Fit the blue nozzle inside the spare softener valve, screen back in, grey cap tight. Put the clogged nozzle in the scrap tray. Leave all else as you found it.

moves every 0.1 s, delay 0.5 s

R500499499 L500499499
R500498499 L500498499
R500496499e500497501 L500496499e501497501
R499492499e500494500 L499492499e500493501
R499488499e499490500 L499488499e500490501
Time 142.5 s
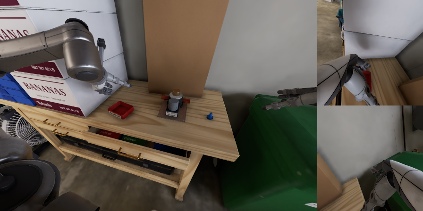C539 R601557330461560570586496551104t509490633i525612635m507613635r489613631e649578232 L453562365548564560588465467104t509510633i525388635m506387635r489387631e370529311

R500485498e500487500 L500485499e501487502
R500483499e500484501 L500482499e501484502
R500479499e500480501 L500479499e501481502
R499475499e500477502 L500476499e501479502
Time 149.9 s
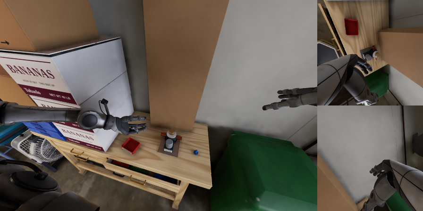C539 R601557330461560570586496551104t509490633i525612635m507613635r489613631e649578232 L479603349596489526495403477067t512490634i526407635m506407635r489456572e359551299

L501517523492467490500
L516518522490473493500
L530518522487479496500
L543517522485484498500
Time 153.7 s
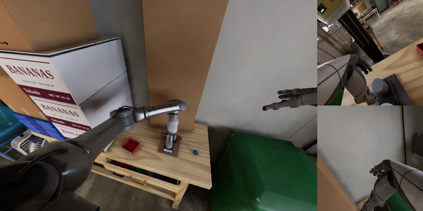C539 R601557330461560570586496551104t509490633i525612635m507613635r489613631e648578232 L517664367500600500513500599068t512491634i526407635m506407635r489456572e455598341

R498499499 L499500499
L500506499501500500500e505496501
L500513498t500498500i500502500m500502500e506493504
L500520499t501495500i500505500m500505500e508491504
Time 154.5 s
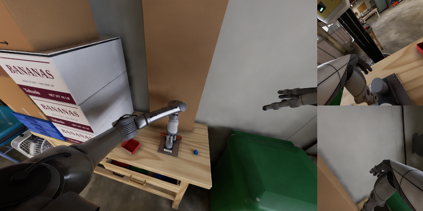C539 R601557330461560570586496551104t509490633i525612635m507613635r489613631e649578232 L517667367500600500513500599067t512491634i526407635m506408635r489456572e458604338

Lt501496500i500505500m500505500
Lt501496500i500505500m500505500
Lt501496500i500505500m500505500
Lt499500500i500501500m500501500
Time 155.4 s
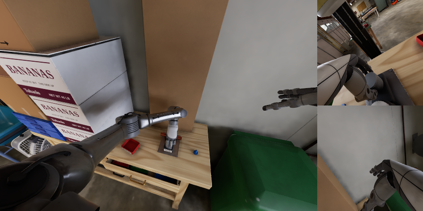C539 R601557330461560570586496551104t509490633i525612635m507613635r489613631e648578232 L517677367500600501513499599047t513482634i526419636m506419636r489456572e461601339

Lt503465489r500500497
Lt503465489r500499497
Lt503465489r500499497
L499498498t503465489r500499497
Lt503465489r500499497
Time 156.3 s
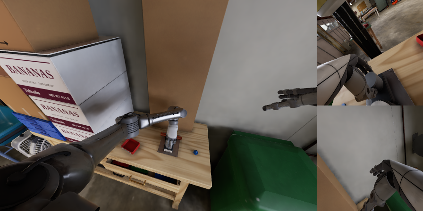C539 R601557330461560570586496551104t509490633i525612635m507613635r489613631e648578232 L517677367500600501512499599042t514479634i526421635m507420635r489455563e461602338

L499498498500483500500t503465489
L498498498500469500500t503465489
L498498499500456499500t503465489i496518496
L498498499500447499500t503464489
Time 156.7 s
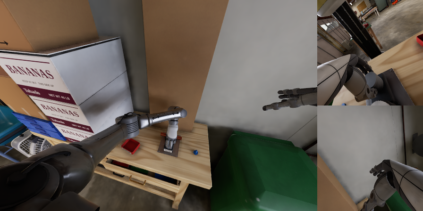C539 R601557330461560570586496551104t509490633i525612635m507613635r489613631e648578232 L518677366500600501512499599042t514479634i527421635m507420635r489454560e461602338

L498498499499444499500t504464489
L498499499500445499500t504464489
L498499499500445499500t504464489
L498499499500445499500t504464489
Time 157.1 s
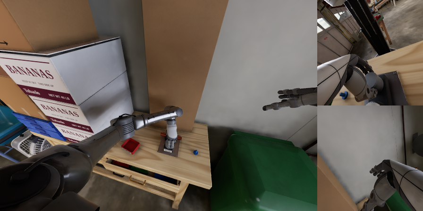C539 R601557330461560570586496551104t509490633i525612635m507613635r489613631e648578231 L517677366499600501472498596042t514479634i527421635m507421635r489454560e450606337

L498499499501445499500t504464489
L499499498501445499500t504464489
L499499498501445499500t504464489
L499498498501446499500t504465489e519544447
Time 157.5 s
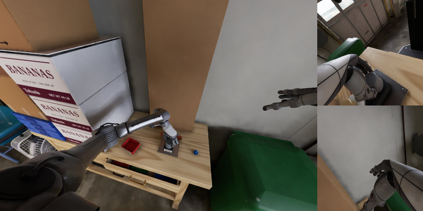C539 R601557330461560570586496551104t509490633i525612635m507613635r489613631e649578231 L518677366498600500411498546042t514479634i526421635m507421635r489454560e429616328

L499498498501446500500t504465489
L499498498501445501500t504465489
L499498498501445501500t504465489e550523463
L499498498501445501500t504465489e539508488
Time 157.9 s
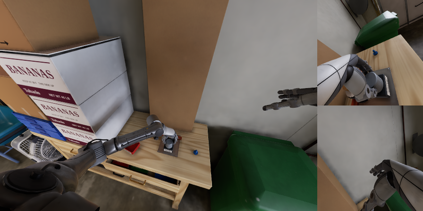C539 R601557330461560570586496551104t509490633i525612635m507613635r489613631e649578232 L518677367499600498406499467042t514479634i526421635m507420635r489454560e422630312

L499497498501445502500t504465489e529495512
L499497498501445502500t503465489i497519495e530488525
L499496499501445501500t503465489e543490517
L499496499501445501500t503465489e558492505
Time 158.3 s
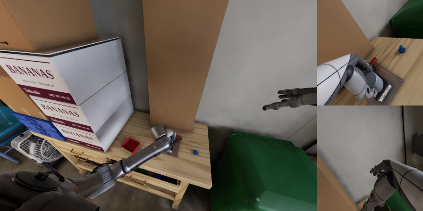C539 R601557330461560570586496551104t509490633i525612635m507613635r489613631e649578232 L518677367501600498458498409042t514479634i526421636m507420635r489454560e438644292

L499496499500446501500t504465489e563488501
L499496498500458501500t504465489e548486505
L499496498500479502500t504465489
Lt503465489
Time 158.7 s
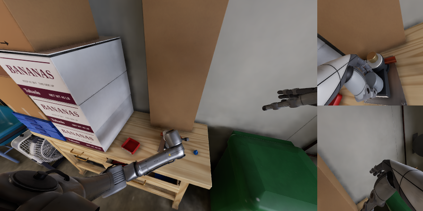C539 R601557330461561569586496551104t509490633i525612635m507613635r489613631e649578232 L518677366502600499536499407042t514479634i526421635m507420635r489454560e452642296

Lt503465489
Lt504465489
Lt501482496i499510498m500509498
L498496499500501500500t500501500i500501500m500501500
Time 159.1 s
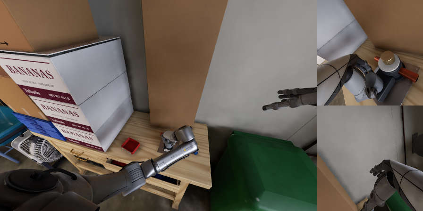C539 R600557330461560570586496551104t509490633i525612635m507613635r489613631e648578232 L517677366501600500582499442042t514479634i526420635m507420635r489454560e469638296

L498496499500502500500i500499500m500500499
L499496499500502500500m500500499
L499497499500503500500t500499500i499499500m500499500
L499498500500504500500t500501500m500499500
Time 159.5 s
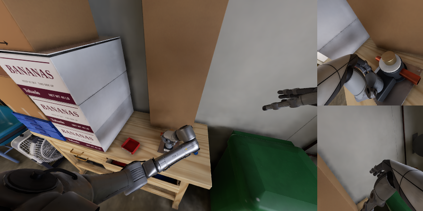C539 R600557330461560570586496551104t509490633i525612635m507613635r489613631e648578232 L517677366501600500582500443043t514479634i526420636m507420635r489454560e470638297

L499499500500509500500t499504500i500496500m500496500r500500501
L499499499500517500500t499508500i500492500m500492500r500502505
L498500499500529500500t499506500i500493500r500503507
L497500500500542499500t500502500i499498500m500497500r500502507e451505508
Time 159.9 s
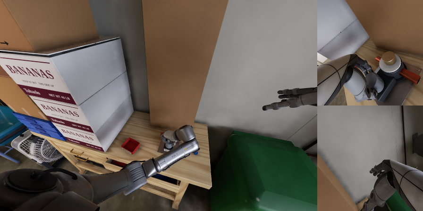C539 R601557330461560570586496551104t509490633i525612635m507613635r489613631e648578232 L517676367501600500580499440047t513481634i526418636m507418635r489454560e469638297

L498500500500550499500r500501506
L498500499500553499500m500501500e438494516
L499499499500554499500
L499499499499555499500
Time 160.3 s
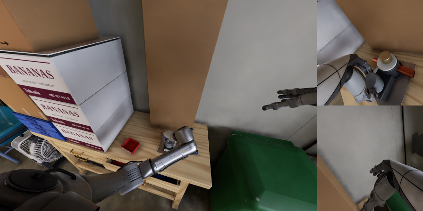C539 R601557330461560570586496551104t509490633i525612635m507613635r489613631e648578232 L517676367500600500563500422061t512488634i526411636m507411635r489456565e461640297

L499500499499555499500r500500501e447470530
L499499500499554499500
L498498500499554498500
L498498500499554498500
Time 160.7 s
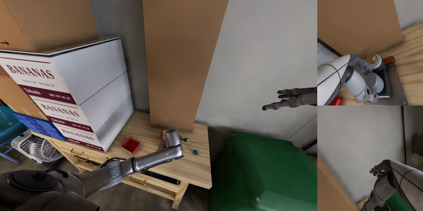C539 R601557330461560570586496551104t509490633i525612635m507613635r489613631e649578232 L518676367499600500491500400060t512487634i525411636m507411635r489457571e436638304

L498498500499553498500
L498498501499550499500
L498498502499548499500
L499497502498548500500e532465531
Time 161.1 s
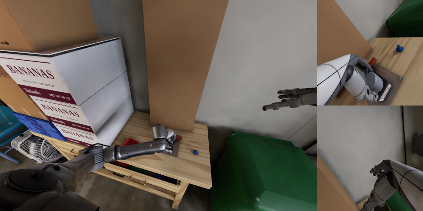C539 R601557330461560570586496551104t509490633i525612635m507613635r489613631e649578232 L518677366498600500422498437060t512487634i525411636m507411635r489457571e417623318

L500496501498549500500
L501497498498552499500
L501497498499554499500
L501498498499554500500
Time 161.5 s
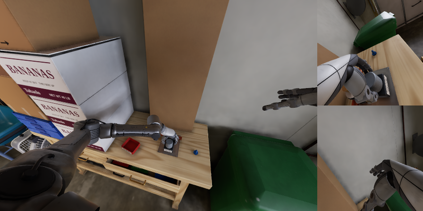C539 R601557330461560570586496551104t509490633i525612635m507613635r489613631e649578232 L517677366498600501400498508060t512487634i525411636m507411635r489457572e417600336

L501498499499554501500t500498500i500501500m500502500
L501498499499554501500t501495500i500504500m500505500e568491501
L500498499500549501500m500505500
L499497499500530502500t501496500i500505500m500505500
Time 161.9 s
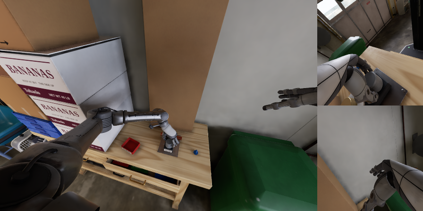C539 R601557330461560570586496551104t509490633i525612635m507613635r489613631e649578232 L517677366500600501433499574060t512487634i525411636m507411635r489457572e435595343

L499498498500511502500t501496500i500505500m500505500
Lt501496500i500506500m500505500
L498499499t500501500i500506500m500505500
L498499499500497500500t500499500i500502500m500501500
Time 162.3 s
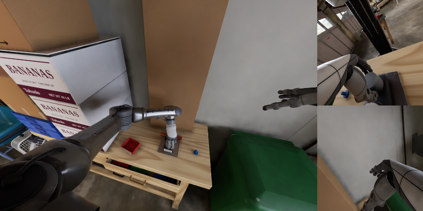C539 R601557330461560570586496551104t509490633i525612635m507613635r489613631e648578232 L517677367501600500503499600053t513484634i525415636m507415635r489457572e458592344

L499499499500487500500t501484497i499508498m500507497r500499498
L499499500501475500500t503470493i499514497m500512496r500500497
L498499500501461500500t504463489i498518495m499516494r500500497e464503502
L498498499500451499500t503465490r500500497
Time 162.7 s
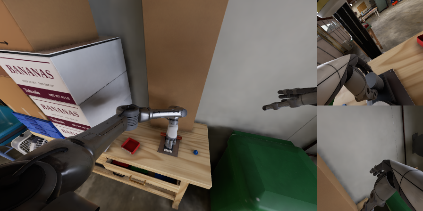C539 R601557330461560570586496551104t509490633i525612635m507613635r489613631e649578232 L518677366500600500512500599046t513482634i525420636m507420636r489457572e462592343

L497498499500446499500t503464489i498519495m499518494r500500497
L497498499500445499500t503464489r500500497e443505494
L497499500500445499500t503464489m500517495r500499497
L497499499501446499500t503464489r500499497
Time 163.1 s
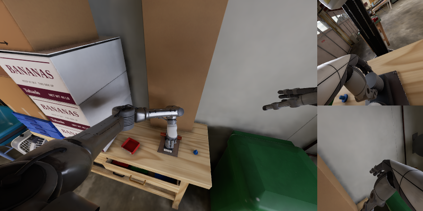C539 R601557330461560570586496551104t509490633i525612635m507613635r489613631e648578232 L517677366498600501478499597043t514480634i526421636m507421635r489457569e451593344

L497499499501449499500t503464489i497520495r500499497e459513483
L498499498500452499500t503465489m500518494r500499497
L499499497500450499500t503465489e479545465
L499499497501447499500t503465489r500499498
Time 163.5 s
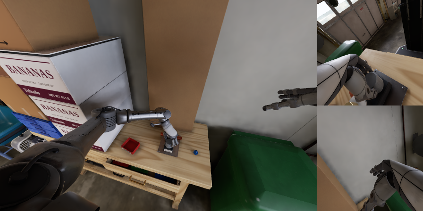C539 R601557330461560570586496551104t509490633i525612635m507613635r489613631e649578231 L518677367498600500415498552042t514480634i526421635m506421635r489456565e428595342

L499498497502446499500t503464489r500499499
L499498497502445500500t503464489
L499498498501445500500t503465489
L500498498501445501500t503465489
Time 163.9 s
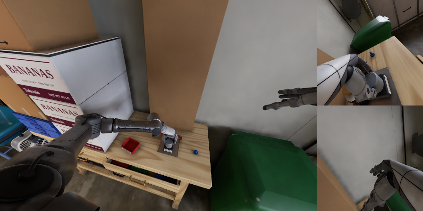C539 R601557330461560569586496551104t509490633i525612635m507613635r489613631e649578232 L518676367498600498402498481042t514480634i526421635m507421635r489455561e414605332

L500497498501445501500t503464489e555531472
L500497498501445501500t503464489
L500497498501445501500t503464489
L500497498500445501500t503464489e567506487
